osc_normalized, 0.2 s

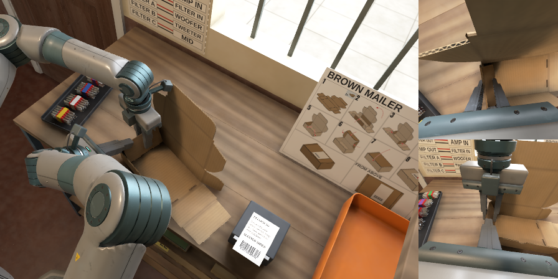R 515 227 81, 81 18 -56, 17 -98 -7, 0. L 572 233 45, 2 -2 -100, 9 -100 2, 25. Base. Camera 334 -270 888, 40 39 -83, 80 -60 10

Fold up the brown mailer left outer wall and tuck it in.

[0.000, 0.000, 0.000, 0.000, 0.000, 0.000, 1.00, 0.000, 0.000, 0.000, 0.000, 0.000, 0.000, 0.74, 0.000, 0.000, 0.000]
